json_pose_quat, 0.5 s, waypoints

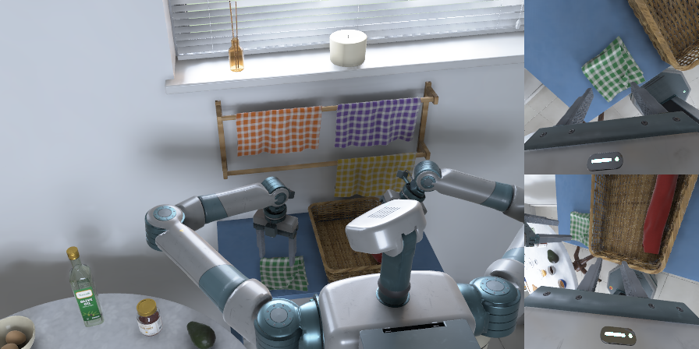R 519 -107 168, 1 50 -86, -1 -86 -50, 45. L 566 193 94, 0 0 -100, -50 -86 0, 90. Base. Camera -752 311 1364, 81 -5 -58, -10 -99 -5
{"right": {"position": [0.519, -0.107, 0.168], "rotation": [0.260, -0.966, 0.004, -0.003], "gripper": 0.045}, "left": {"position": [0.566, 0.193, 0.094], "rotation": [0.001, -0.965, 0.261, 0.000], "gripper": 0.090}, "base": [0.000, 0.000, 0.000]}

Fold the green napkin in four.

{"left": {"position": [0.566, 0.194, 0.067], "rotation": [0.001, -0.953, 0.301, 0.001], "gripper": 0.013}, "base": [0.000, 0.000, 0.001]}
